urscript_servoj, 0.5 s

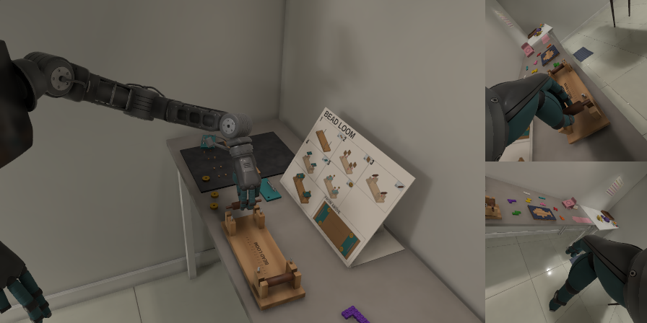R joints 45 42 -39 138 40 -110 60, 433 -155 298, 0 0 -100, 100 0 0, 96, tips 15 -12 123, 24 105 124, 6 106 125, -10 40 66. L joints 1 55 2 95 78 -66 -39, 500 449 106, 0 0 -100, -79 62 0, 17, tips 15 -28 124, 24 -60 126, 7 -61 125, -10 -42 56. Torso joints 411. Base. Camera 971 -333 866, -43 71 -56, 85 52 0
servoj([0.7887, 0.7388, -0.6837, 2.4108, 0.7004, -1.9149, 1.0422]) # right
rq_move(0) # right
set_thumb([0.015, -0.012, 0.123]) # right
set_index([0.024, 0.105, 0.124]) # right
set_middle([0.006, 0.106, 0.125]) # right
set_ring([-0.010, 0.040, 0.066]) # right
servoj([0.0238, 0.9663, 0.0404, 1.6577, 1.3560, -1.1559, -0.6766]) # left
rq_move(209) # left
set_thumb([0.015, -0.028, 0.124]) # left
set_index([0.024, -0.060, 0.126]) # left
set_middle([0.007, -0.061, 0.125]) # left
set_ring([-0.010, -0.042, 0.056]) # left
set_torso([0.411])
set_base([0.000, 0.000, 0.0000])

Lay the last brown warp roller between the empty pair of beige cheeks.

set_index([0.023, 0.106, 0.124]) # right
servoj([0.0336, 0.9423, 0.0204, 1.6287, 1.3495, -1.1415, -0.6708]) # left
rq_move(248) # left
set_thumb([0.016, -0.039, 0.122]) # left
set_index([0.023, -0.053, 0.124]) # left
set_middle([0.006, -0.058, 0.124]) # left
set_base([0.000, 0.000, 0.0001])
